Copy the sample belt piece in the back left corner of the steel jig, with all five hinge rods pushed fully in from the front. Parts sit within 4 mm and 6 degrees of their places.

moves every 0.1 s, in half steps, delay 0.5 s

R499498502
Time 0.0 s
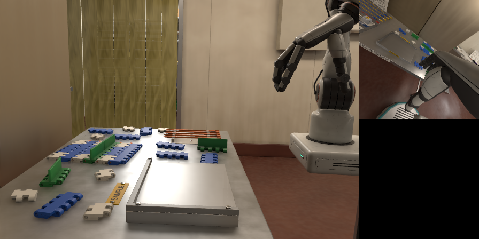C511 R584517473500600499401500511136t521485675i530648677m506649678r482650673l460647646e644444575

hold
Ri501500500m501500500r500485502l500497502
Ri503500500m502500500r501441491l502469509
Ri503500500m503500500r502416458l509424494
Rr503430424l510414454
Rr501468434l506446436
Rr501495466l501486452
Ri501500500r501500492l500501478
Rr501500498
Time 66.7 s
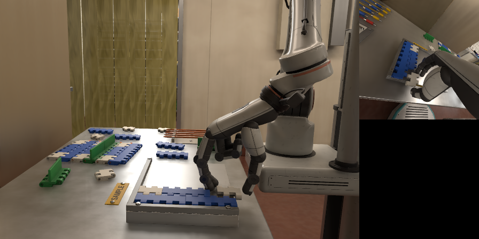C511 R524567424500600500405500532056t521527677i534607678m509603678r486558587l469557578e582445501

R501496496503482510500
R501496496501482509500
R499498497501482504500
R498498495499480502500
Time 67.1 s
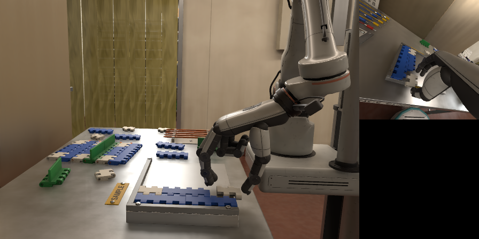C511 R524565423485599505406484529055t522529677i534606678m509604678r486558591l469556584e583446498

R495498496499480502500
R486498497
R478500501
R480500501
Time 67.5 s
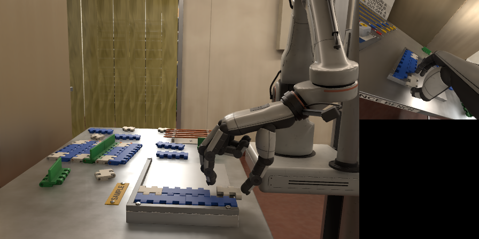C511 R524564422476597505404475516054t521529677i534604678m509604678r486558593l470556585e585446499

R489498500
R496498501
R501498503
R515498512
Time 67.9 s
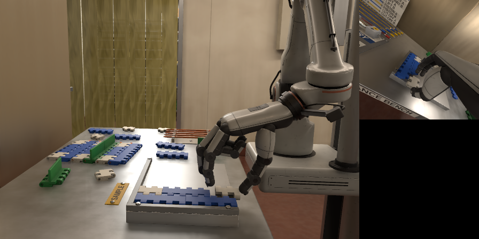C511 R522564421474597502404474504054t521529677i534604678m509604678r486558593l470556585e585445502

R530498522
R533498533498498493500
R529498544499500485500
R523498549500500481500
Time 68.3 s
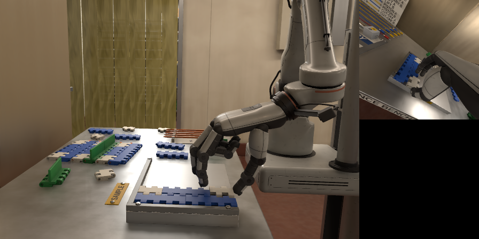C511 R519564420474597501403474504054t521528677i534604678m509604678r486558593l470556585e584445502

R522502544500500481500
R518510526499500472500
R511514506500500466500
R500506487500500477500
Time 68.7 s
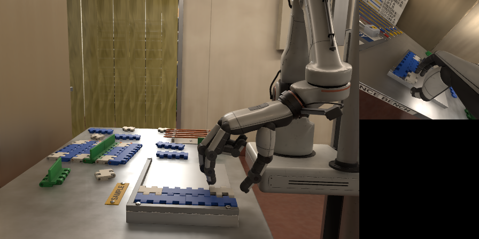C511 R524564423474597501403474504054t521529677i534604678m509604678r486558593l470556585e586444507

R495498479500500489500
R494496476499500496500
R492498480
R495498485499500497500
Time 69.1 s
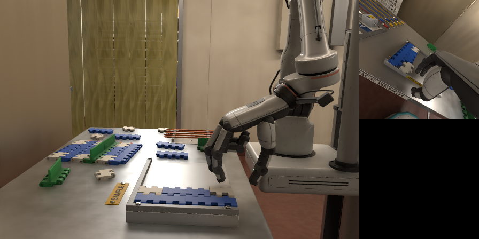C511 R530565433492600500400492504054t521529677i534604678m509604678r486558593l470556585e587443518

R496498492
R499498504
R500500511
R500500511500500500500i501502500
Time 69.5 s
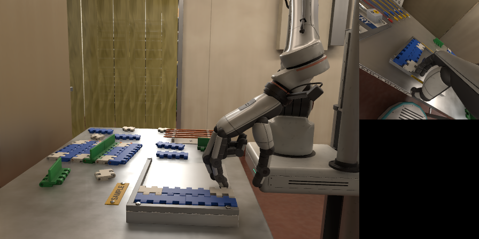C511 R530566429504600500400504504054t521529677i534604678m509604678r486558593l470556585e586443515

Ri500501500
hold
hold
R485478505500494500500t500494500i500506500m500506500
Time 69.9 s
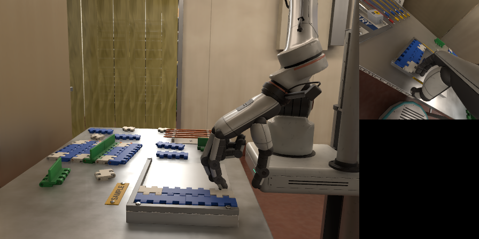C511 R530566427505600500400505504054t521529677i533603678m509604678r486558593l470556585e586443513

R467458509500486500500t500489500i500513500m500511500
R437454515500472500500t500484500i500516500m500516500
R412464521499460502500t500483500i500516500m500517500
R402474524497458501500t500482500i500516500m500517500
R405482523497458501500t500486500i500513500m500513500
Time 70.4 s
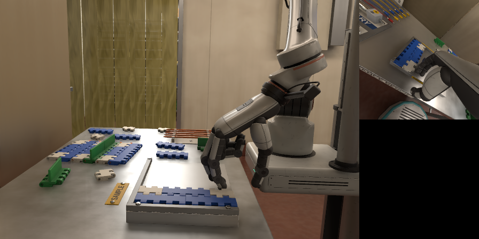C511 R530566428505600500400505504054t521529677i534604678m509604678r486558593l470556585e586443514

R416488521499462504500m500508500
R425490520499468504500
R436492519499474504500
R443494518497478503500
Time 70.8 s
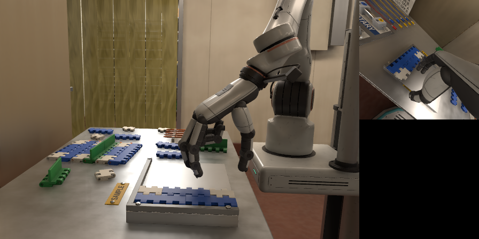C511 R517558431505600502402505483087t521513677i534621678m509621678r486558593l470556585e588443521

R448496515497478503500
R448498513499478504500
R450498514499480502500
R450498514497480501500
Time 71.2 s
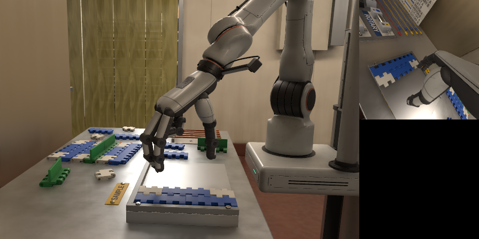C511 R498555435505600503411505455114t521499677i534634678m509634678r486558593l470556585e586443519

R446498514497478501500
R441500515497474501500
R434500517497470501500
R427500520497468501500
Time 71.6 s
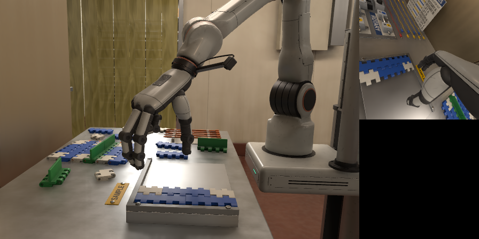C511 R485554438503600503420504440114t521499677i534634678m509634678r486558593l470556585e581443516

R415502523497464501500
R404504525497458501500
R398506525497456501500
R397508527497456501500
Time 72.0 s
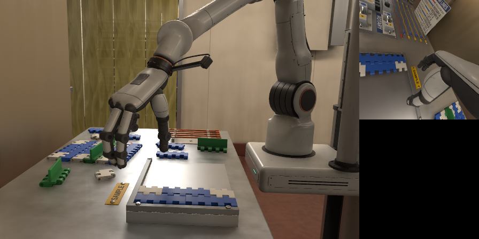C511 R473554441502600502432503426114t521499677i534634678m509634678r486558593l470556585e572445512

R406510525497458501500
R415508523497464501500
R425508520497468501500
R436510517500472500500
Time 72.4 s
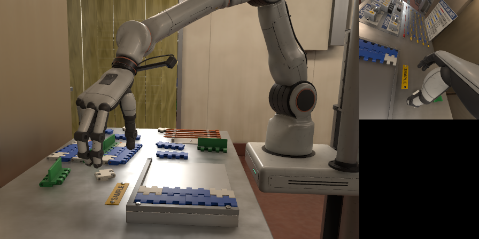C511 R454555445501600502456502410114t521499677i534634678m509634678r486558593l470556585e553451509

R444514514500476500500
R457514512499482502500
R471514511499488502500
R485508505500492500500
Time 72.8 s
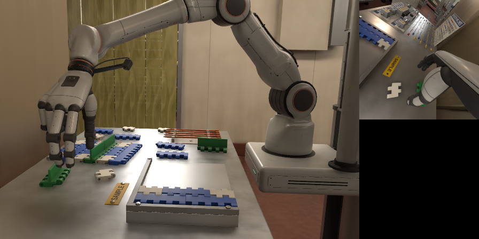C511 R433557450500600501487501401114t521499677i534634678m509634678r486558593l470556585e529467507

R495504502
hold
hold
R504514501
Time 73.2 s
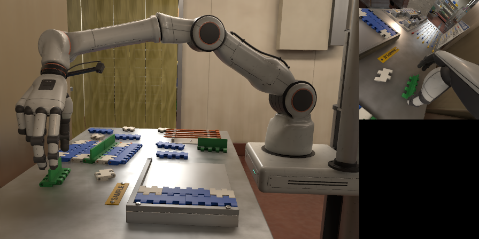C511 R420560453500600500506500400114t521499677i534634678m509634678r486558593l470556585e514485506

R504530501499502502500
R504536501
R503534503
R501534503
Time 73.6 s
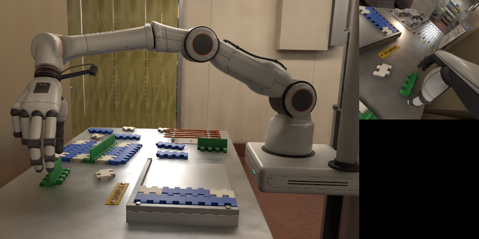C511 R418561453500600500510500401114t521499677i534634678m509634678r486558593l470556585e510492506

R501530503
R504514501
hold
hold
